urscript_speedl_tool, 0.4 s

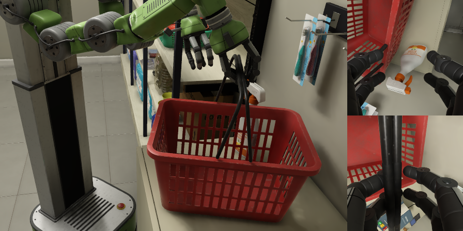R 206 336 762, 55 83 -13, 83 -55 -2, 1, tips 18 -12 146, 18 5 146, -18 4 145, -18 -12 148. L 107 399 992, 31 89 -34, -18 40 90, 59, tips 18 37 147, 18 -38 146, -18 -38 147, -18 37 147. Camera 1604, 2 52 86, 100 -5 0

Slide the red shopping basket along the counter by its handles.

speedl(in_tool([-0.001, 0.034, 0.021, 0.02, 0.12, 0.11]), a=5) # right
rq_move(140) # right
set_thumb([0.000, -0.073, -0.001]) # right
set_index([0.000, 0.066, 0.004]) # right
set_middle([0.000, 0.069, 0.006]) # right
set_ring([0.000, -0.053, -0.001]) # right
speedl(in_tool([0.000, 0.000, 0.000, 0.00, 0.00, 0.00]), a=5) # left
rq_move(135) # left
set_thumb([0.000, 0.000, 0.000]) # left
set_index([0.000, 0.000, 0.000]) # left
set_middle([0.000, 0.000, 0.000]) # left
set_ring([0.000, 0.000, 0.000]) # left
